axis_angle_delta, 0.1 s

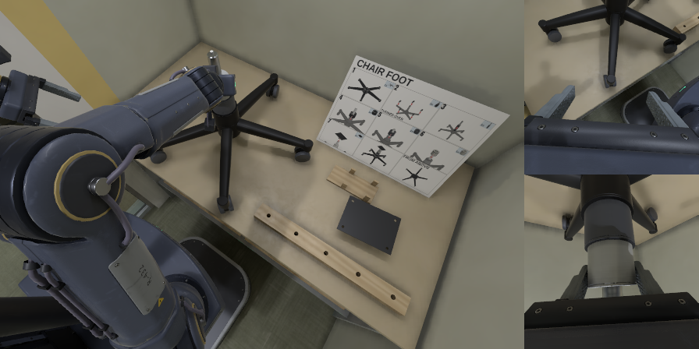R 578 108 270, 63 47 -62, -59 81 0, 64. L 276 336 285, 49 -37 -79, -60 -80 0, 110. Base. Camera 221 -301 743, 36 27 -89, 57 -82 -2

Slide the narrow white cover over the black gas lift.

right position: 0.1 0.0 0.0; rotation: 0.27 0.96 0.05 0.1; gripper: 8.2
left position: 0.0 0.0 0.0
base: 0.0 0.0 0.0
